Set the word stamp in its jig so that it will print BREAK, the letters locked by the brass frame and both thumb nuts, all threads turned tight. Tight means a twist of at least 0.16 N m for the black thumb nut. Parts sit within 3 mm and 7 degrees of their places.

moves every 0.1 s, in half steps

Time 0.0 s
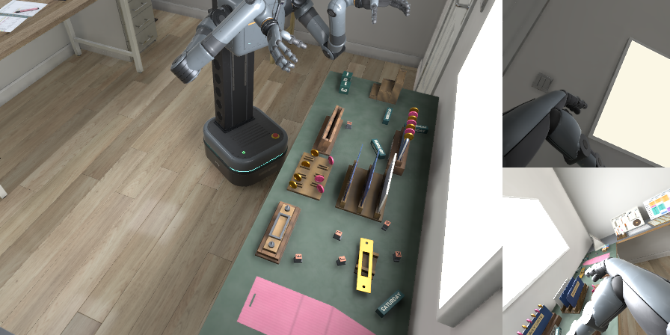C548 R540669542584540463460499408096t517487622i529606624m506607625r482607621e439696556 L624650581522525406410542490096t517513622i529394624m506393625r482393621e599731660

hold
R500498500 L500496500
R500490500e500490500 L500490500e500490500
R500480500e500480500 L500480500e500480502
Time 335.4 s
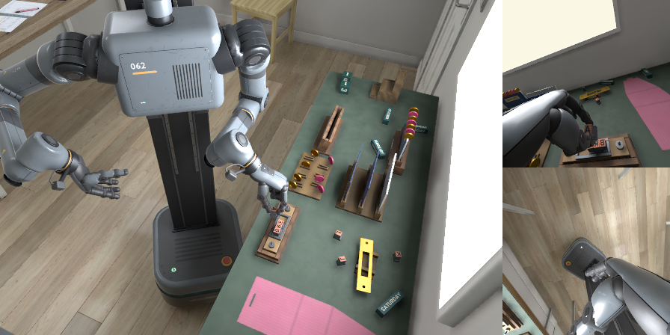C548 R410696414588540527456589512096t517487622i529606623m506607625r482607621e325659468 L518712408509594468401512508003t516468623i525441625m506455563r486458556e503693510

hold
B500500502
B500500511
B500500529
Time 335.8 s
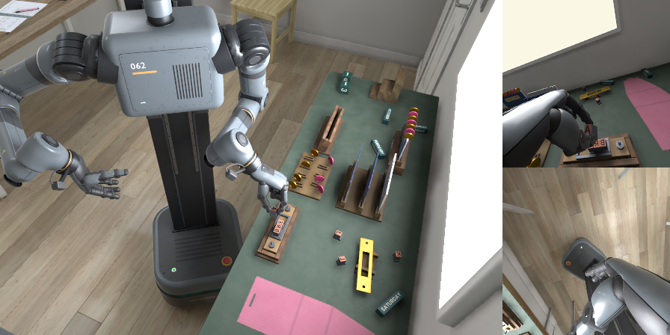C548 R410696414587540528456589511096t517487622i529606623m506607625r482607621e325658467 L518712408509594468401512507003t516468623i525441625m506455563r486458556e503693511

R502500500 L502500502 B500500546
R504500499 B500500553
L502500502 B500500547
B500500532
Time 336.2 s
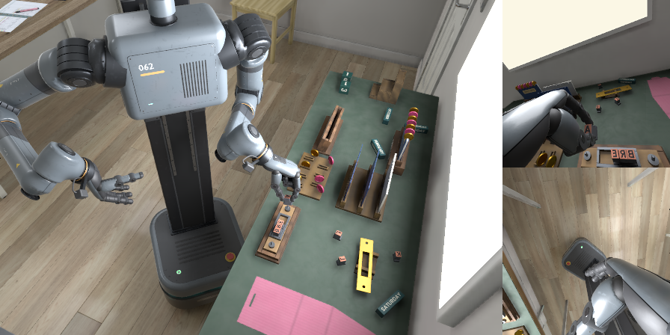C548 R422696410582540540455589505096t517487622i529606623m506607625r482607621e329659450 L529712420514594470401512493003t516468623i525441625m506455563r486458556e498693520

hold
R496500501 L498500498
hold
hold
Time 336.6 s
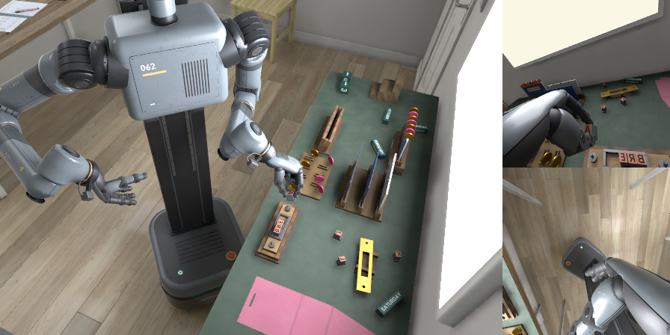C548 R423696410581540542455589504096t517487622i529606623m506607625r482607621e329659448 L530712422514594470401512491003t516468623i525441625m506455563r486458556e497693521

hold
hold
hold
L500500502
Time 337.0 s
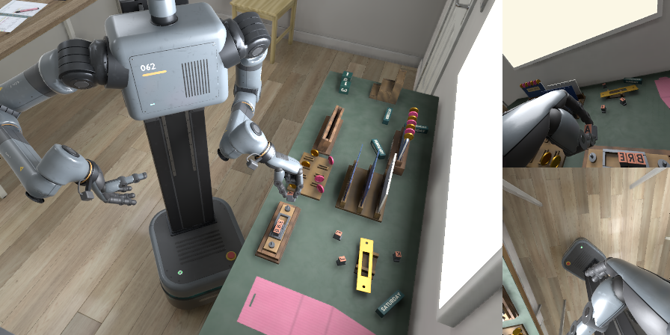C548 R423696410582540542455589504096t517487622i529606623m506607625r482607621e329659448 L530712422514594470401512491003t516468623i525441625m506455563r486458556e498693521

L507498511502496500500
L513496520502494500500
L516498523500492500500
L514502524500492498500
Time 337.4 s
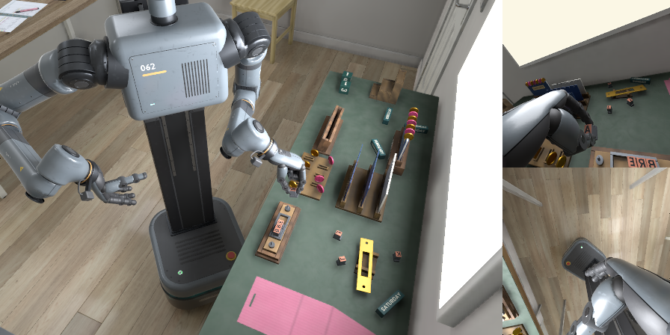C548 R423696410582540542455589504096t517487622i529606623m506607625r482607621e329659448 L533712426516594471402512486003t516468623i525441625m506455563r486458556e497692523

L509502514
hold
hold
hold
B500500494
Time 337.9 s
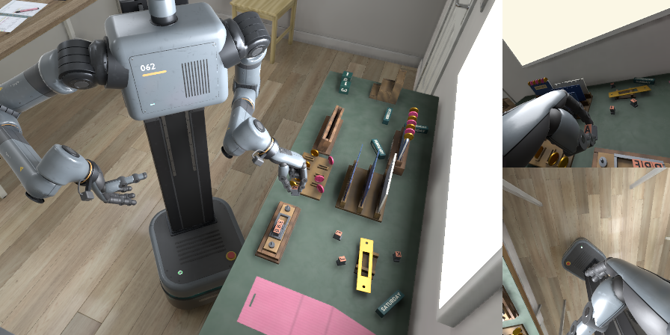C548 R423696410582540542455589504096t517487622i529606623m506607625r482607621e329659448 L534712427517594471402513485003t516468623i525441625m506455563r486458556e497691524

B500500480
L498500498 B500500461
R498500500 B500500449
R496500501 B500500448
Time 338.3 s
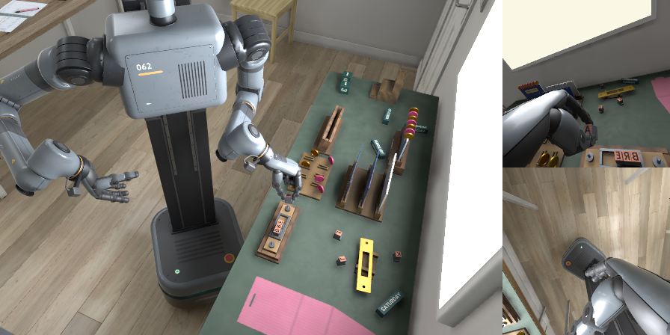C548 R416696412585540534455589508096t517487622i529606623m506607625r482607621e326659459 L528712418514594470401513495003t516468623i525441625m506455563r486458556e500691519

B500500459
B500500478
R504500499
L504500501
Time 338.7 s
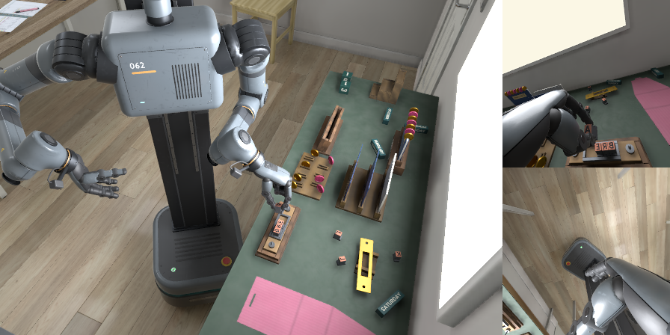C548 R409696414588540527456589512096t517487622i529606623m506607625r482607621e324658469 L521712411512594469401513503003t516468623i525441625m506455563r486458556e503691513

hold
hold
hold
hold
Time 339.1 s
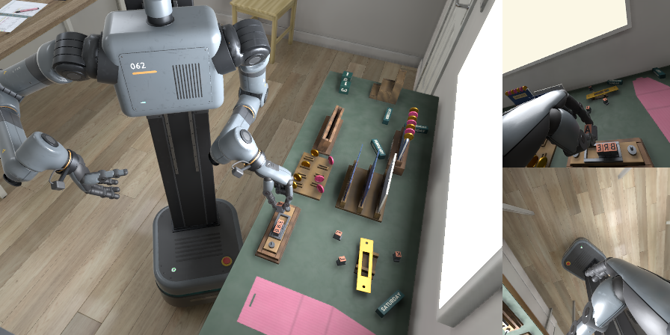C548 R410696414588540527456589512096t517487622i529606623m506607625r482607621e325658468 L522712412512594469401513503003t516468623i525441625m506455563r486458556e503691514

hold
L492498492500504502500
L484496483500506502500
L481500478500506502500
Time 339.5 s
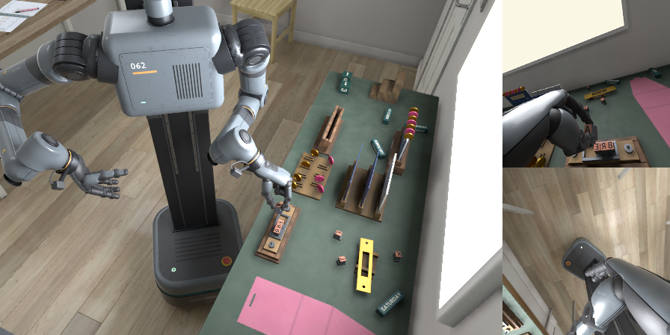C548 R410696414588540527456589512096t517487622i529606623m506607625r482607621e324658468 L521711410510594469401512505003t516468623i525441625m506455563r486458556e502692512

L481502480500508500500
L489502488
L497502497
L500500500
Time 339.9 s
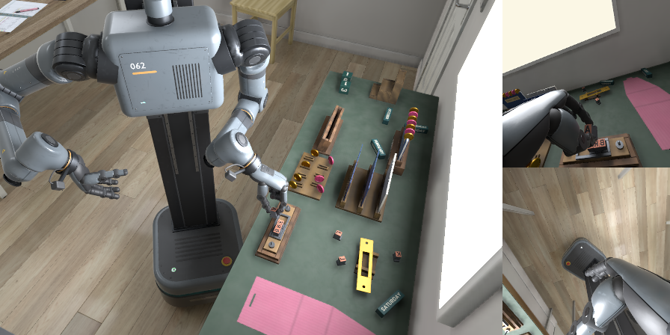C548 R410696414588540527456589512096t517487622i529606623m506607625r482607621e325658468 L518712407509594468401512508003t516468623i525441625m506455563r486458556e502693510

hold
B500500502
Lt505484495 B500500512
B500500529
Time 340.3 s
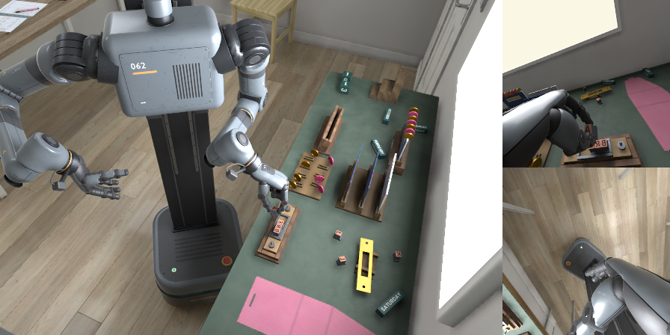C548 R411696413587540529456589511096t517487622i529606623m506607625r482607621e325658467 L519712409510594469401512506003t517468624i525441625m506455563r486458556e502693511

R502500500 L502500502 B500500546
B500500553
B500500547
B500500532
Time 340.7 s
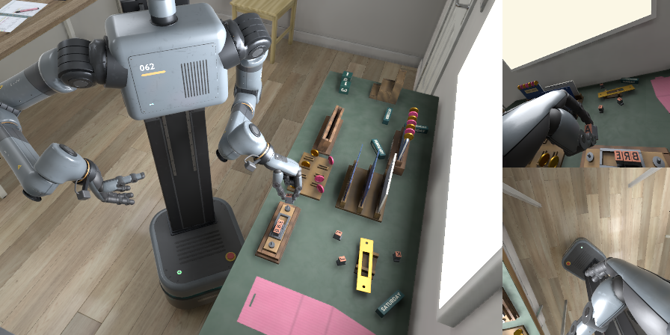C548 R422696410582540541455589504096t517487622i529606623m506607625r482607621e329659450 L530712421514594470401512492004t517468624i525441625m506455563r486458556e498693519

hold
L498500498
L498500498
hold
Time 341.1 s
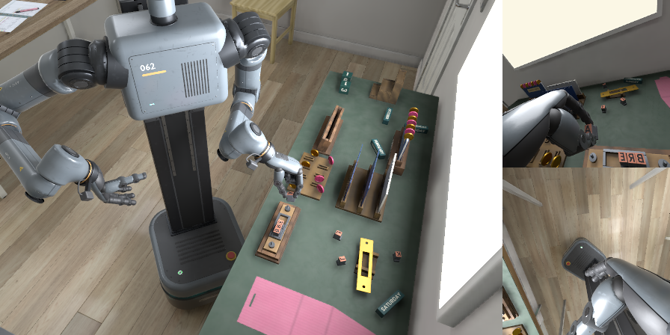C548 R423696410582540542455589504096t517487622i529606623m506607625r482607621e329659448 L530712422515594470401512491004t517468624i525441625m506455563r486458556e497693521

hold
hold
hold
L500500502
L507498511500496500500
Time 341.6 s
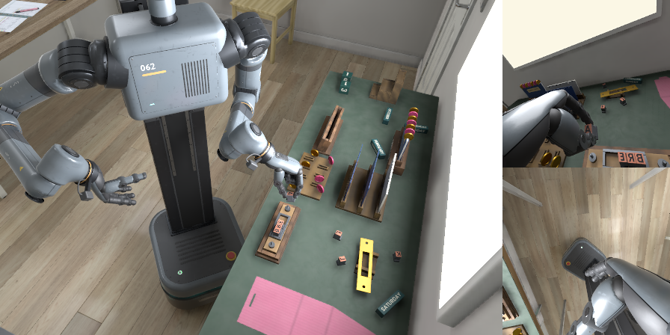C548 R423696410582540542455589504096t517487622i529606623m506607625r482607621e329659448 L530712422515594470401512491004t517468624i525441625m506455563r486458556e497693521

L513496520500494500500
L516498523500492500500
L516502523500492500500
L509502514
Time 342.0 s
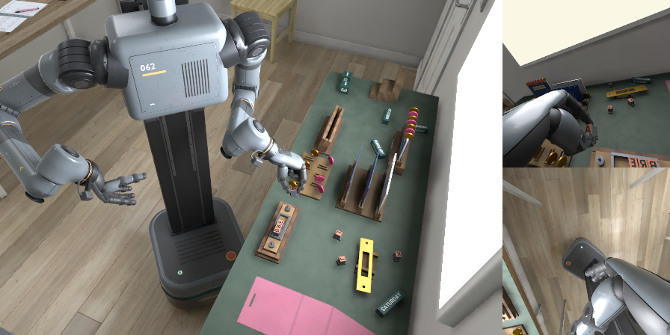C548 R423696410582540542455589504096t517487622i529606623m506607625r482607621e329659448 L533712427516594471402512486004t517468624i525441625m506455563r486458556e496692524

hold
hold
L500500500
B500500498
B500500488
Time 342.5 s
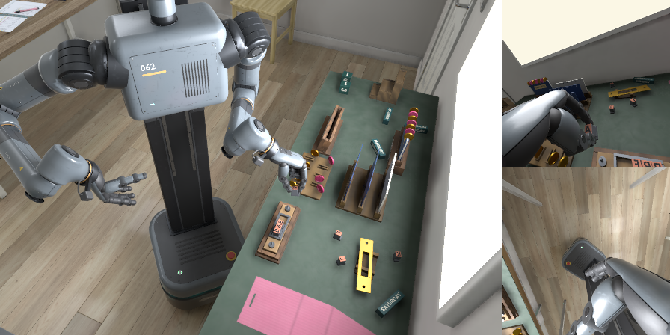C548 R423696410582540542455589504096t517487622i529606623m506607625r482607621e329659448 L534712427516594471402512485004t517468624i525441625m506455563r486458556e496691524

B500500471
R498500500 L498500498 B500500455
L498500498500500498500t503484495 B500500448
B500500454
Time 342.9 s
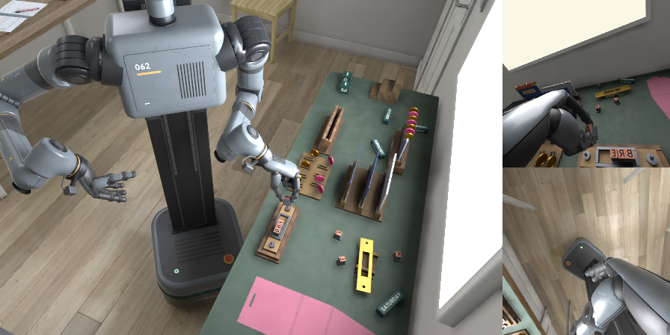C548 R414696412586540532455589509096t517487622i529606623m506607625r482607621e326658462 L526712417513594469401513497004t517468624i525441625m506455563r486458556e500691517

B500500469
B500500488
R504500499 L502500502
L502500502
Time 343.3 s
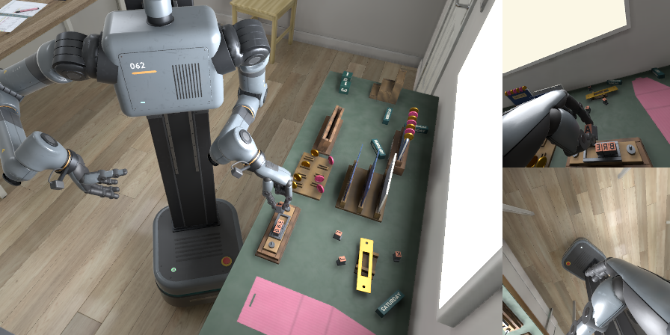C548 R410696414588540527456589512096t517487622i529606623m506607625r482607621e324659469 L522712412512594469401513503003t517468624i525441625m506455563r486458556e502691514

hold
hold
hold
hold
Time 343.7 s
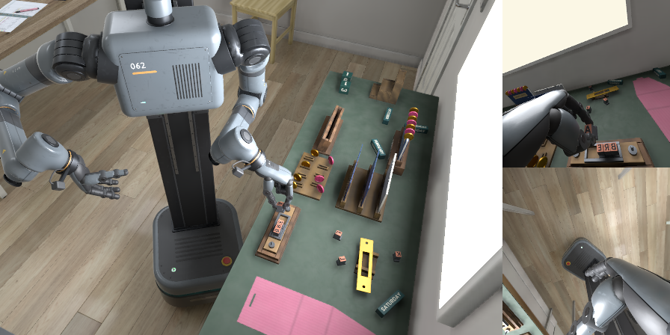C548 R410696414588540527456589512096t517487622i529606623m506607625r482607621e325659468 L522712412512594469401513502003t517468624i525441625m506455563r486458556e502691514

L492498492500504502500
L483496481502506502500
L481500478500506500500
L481504480498508500500
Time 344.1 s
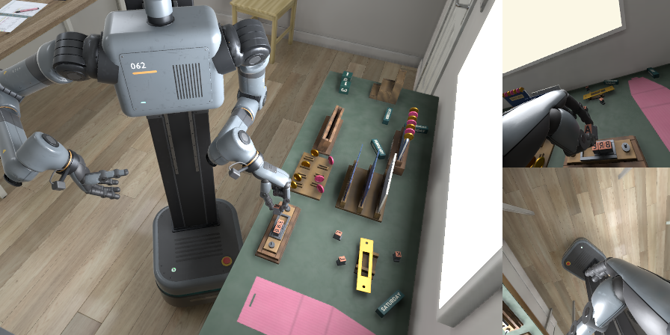C548 R410696414588540527456589512096t517487622i529606623m506607625r482607621e325659468 L520711409510594469401512506003t517468624i525441625m506455563r486458556e501693511

L489502488
hold
hold
hold
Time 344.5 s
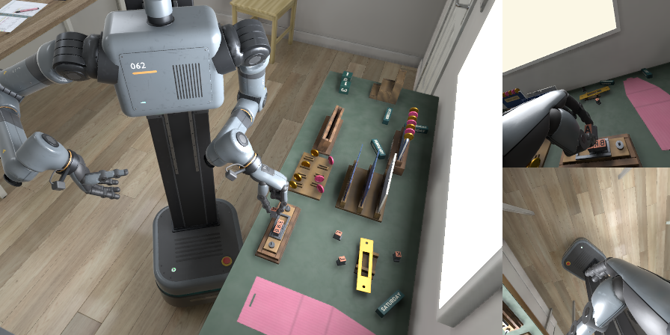C548 R410696414588540527456589512096t517487622i529606623m506607625r482607621e325659468 L518712408509594468401512508003t517468624i525441625m506455563r486458556e501693511

B500500501
B500500512
B500500529
R502500500 B500500547
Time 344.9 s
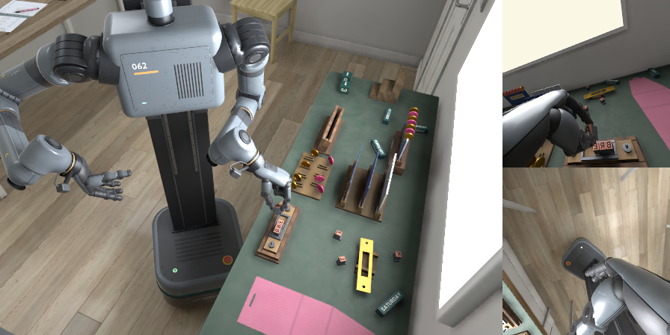C548 R414696412586540532456589509096t517487622i529606623m506607625r482607621e325659464 L522712412511594468401512503003t517468624i525441625m506455563r486458556e501693513

L502502502 B500500553
B500500548
B500500532
L498498500
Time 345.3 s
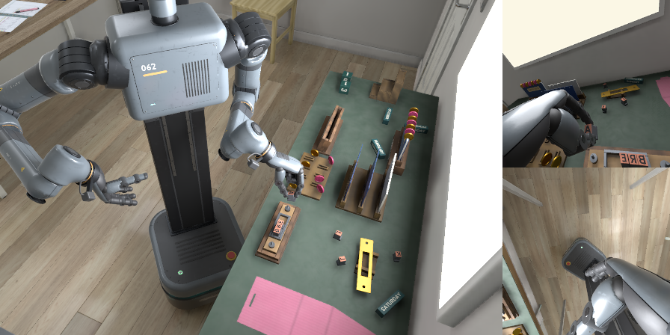C548 R424696409581540543455589503096t517487622i529606623m506607625r482607621e329659448 L531712423515594470401512490003t517468624i525441625m506455563r486458556e496693521

L498498498
hold
hold
L500500500
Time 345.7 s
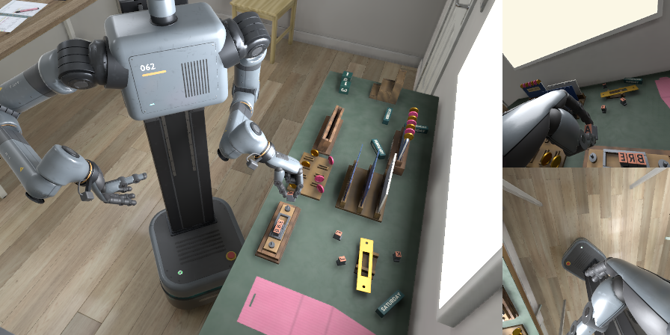C548 R423696410582540542455589504096t517487622i529606623m506607625r482607621e329659448 L530712422515594470401512491003t517468624i525441625m506455563r486458556e496693521

hold
hold
L500500502
L506498509500496500500
L513496520502494500500
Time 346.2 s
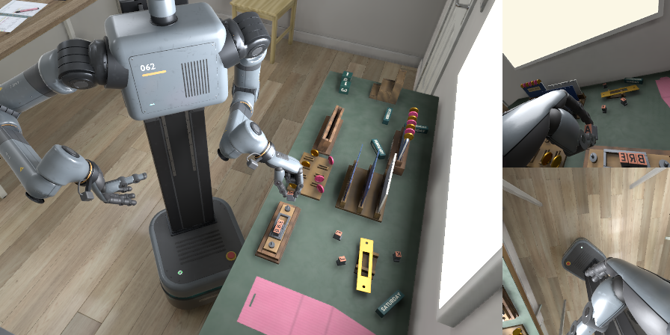C548 R423696410582540542455589504096t517487622i529606623m506607625r482607621e329659448 L531712423515594470401512490003t517468624i525441625m506455563r486458556e496693521

L516498525502492500500
L516502523500492498500
L509502514
hold
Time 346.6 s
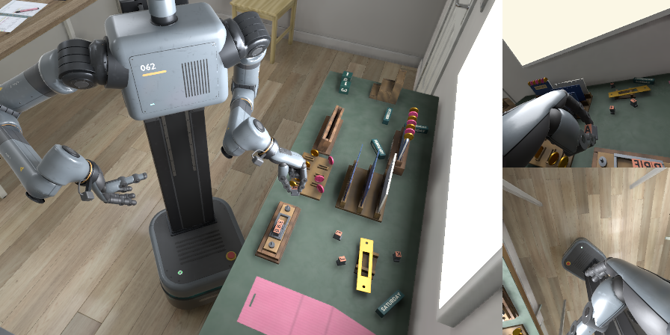C548 R423696410582540542455589504096t517487622i529606623m506607625r482607621e329659448 L534712428517594471402513485003t517468624i525441625m506455563r486458556e495691524

hold
hold
hold
B500500498
B500500488
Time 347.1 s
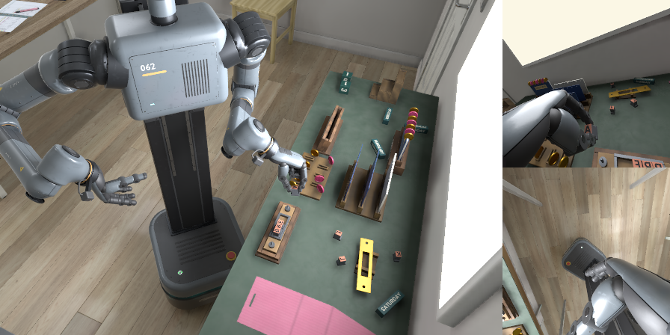C548 R423696410582540542455589504096t517487622i529606623m506607625r482607621e329659448 L534712427517594471402513485003t517468624i525441625m506455563r486458556e495691524

Lt502484495 B500500471
R498500500 L498500498 B500500454
B500500447
B500500453
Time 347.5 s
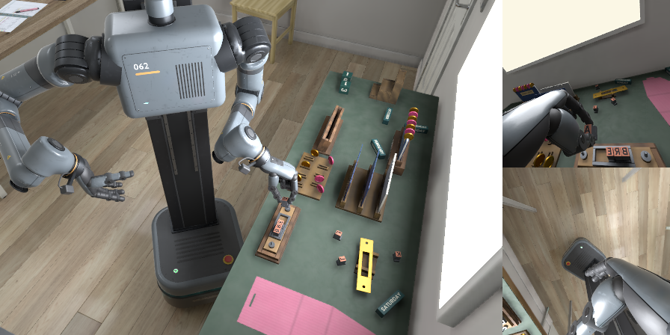C548 R412696413587540531456589510096t517487622i529606623m506607625r482607621e326659462 L525712415513594469401513499003t515468623i525441625m506455563r486458556e499691518

B500500469
B500500488
R504500499 L504502501
hold
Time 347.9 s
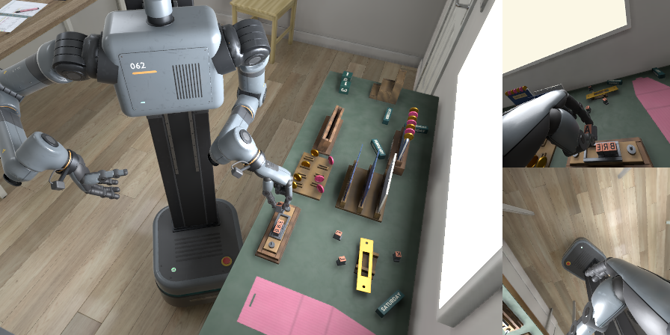C548 R410696414588540527456589512096t517487622i529606623m506607625r482607621e324659469 L522712412512594469401513503003t515468623i525441625m506455563r486458556e501691514

hold
hold
hold
Lt505484495
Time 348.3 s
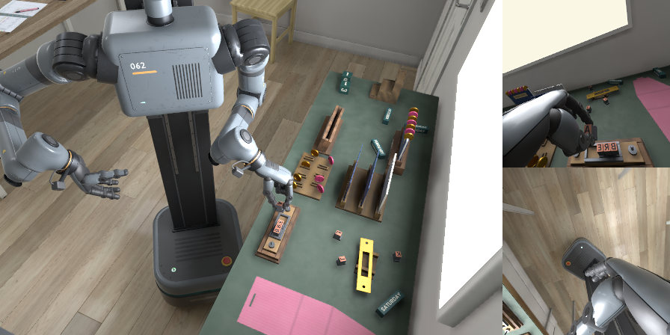C548 R410696414588540527456589512096t517487622i529606623m506607625r482607621e325659468 L522712412512594469401513502003t515468623i525441625m506455563r486458556e501691514

hold
hold
L498500498
L492498492500504502500
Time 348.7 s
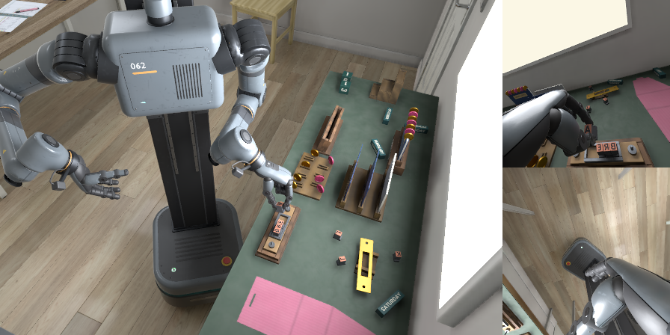C548 R410696414588540527456589512096t517487622i529606623m506607625r482607621e325659468 L522712412511594469401513503003t516468623i525441625m506455563r486458556e501691514

L486496483500506502500
L481498480500508500500
L481502480500508500500
L489502488
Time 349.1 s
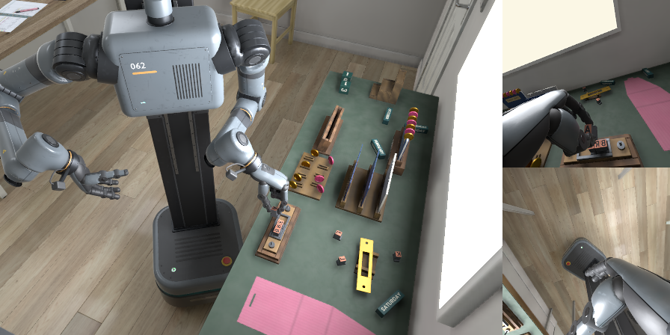C548 R410696414588540527456589512096t517487622i529606623m506607625r482607621e325659468 L518712408509594468401512508003t516468623i525441625m506455563r486458556e501693511

L495502497
hold
hold
B500500502
B500500512
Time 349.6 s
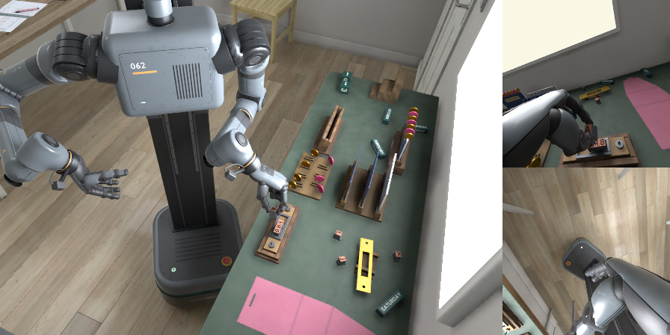C548 R410696414588540527456589512096t517487622i529606623m506607625r482607621e325659468 L518712408509594468401512508003t516468623i525441625m506455563r486458556e501693511

B500500529
R502500500 L502500502 B500500546
B500500552
B500500547
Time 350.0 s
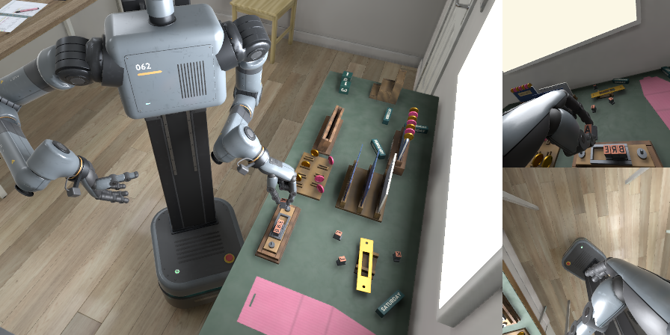C548 R419696411584540537455589506096t517487622i529606623m506607625r482607621e327659454 L526712417513594470401512496003t516468623i525441625m506455563r486458556e497693518

B500500531
B500500512
R496500501 L498498498
hold
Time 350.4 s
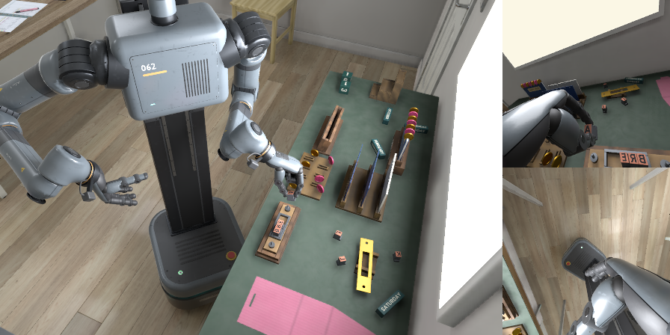C548 R423696410581540542455589504096t517487622i529606623m506607625r482607621e329659448 L530712423515594470401512491003t516468623i525441625m506455563r486458556e495693521

hold
hold
hold
hold
